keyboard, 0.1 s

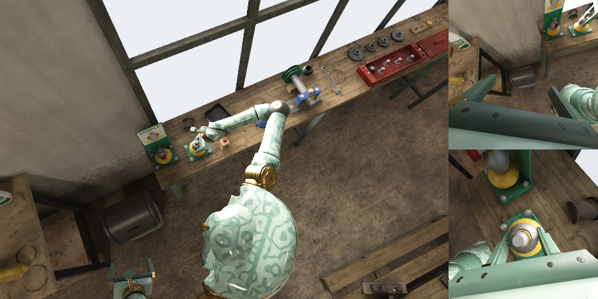R -90 1286 476, -48 87 -7, -13 1 99, 55. L -281 996 -75, -34 74 57, 93 35 10, 110. Base. Camera 1355, 4 94 33, 100 -4 0

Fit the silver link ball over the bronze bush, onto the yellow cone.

R> f1 z21
